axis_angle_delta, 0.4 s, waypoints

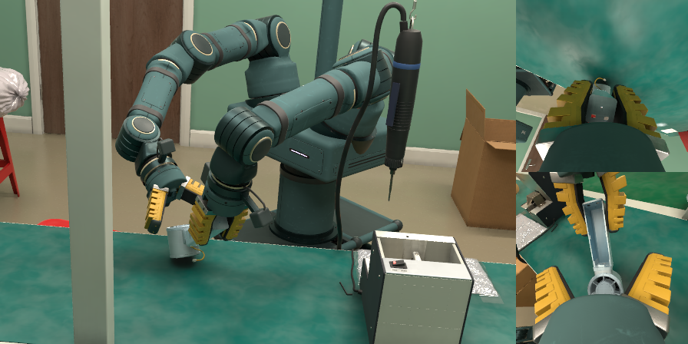R 676 304 85, 4 88 -48, 100 -6 -3, 87. L 683 381 96, -1 -31 -95, 99 -16 4, 27. Camera 1327 1143 615, -64 -67 -38, -74 67 7

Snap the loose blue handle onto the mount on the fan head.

right position: 0.0 -0.1 0.1; rotation: 0.85 0.48 -0.22 0.1; gripper: 8.7
left position: 0.0 0.0 0.2; rotation: 0.85 0.10 -0.52 0.1; gripper: 1.8
